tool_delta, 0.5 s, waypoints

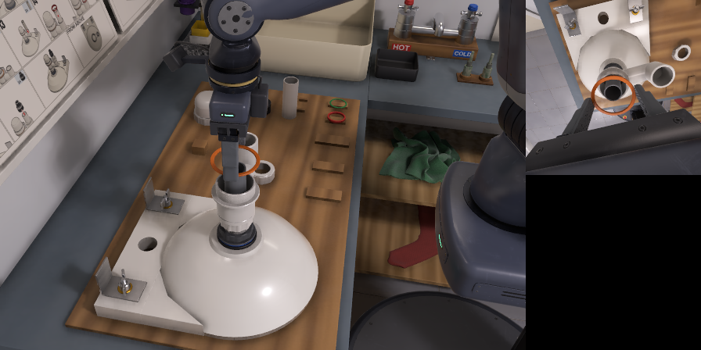R -32 466 589, 0 100 0, 9 0 100, 71. Base. Camera 1494, 1 65 76, 100 -2 0

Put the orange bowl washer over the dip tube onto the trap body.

R500500536500500500497 B500500500
